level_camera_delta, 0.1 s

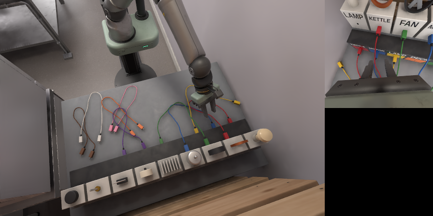R 205 674 248, 33 83 -46, -82 1 -57, 32. Camera 804, 0 93 37, 100 0 0

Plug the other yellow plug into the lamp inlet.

R540505528498482498500
